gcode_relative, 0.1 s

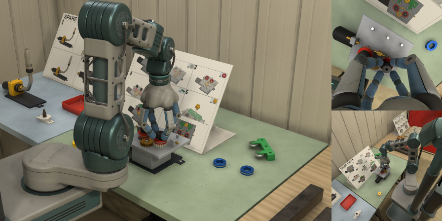R 409 -48 955, 0 0 -100, -21 -98 0, 31, tips 0 -25 157, 25 0 157, 0 25 157, -25 0 157. Base. Camera -474 -1022 1631, 62 66 -42, 73 -68 -1

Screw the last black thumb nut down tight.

G91 G1 X0.0 Y0.0 Z0.0 A0.0 B0.0 C10.6 S32.8
M100 (thumb) 0.0 -0.9 0.0
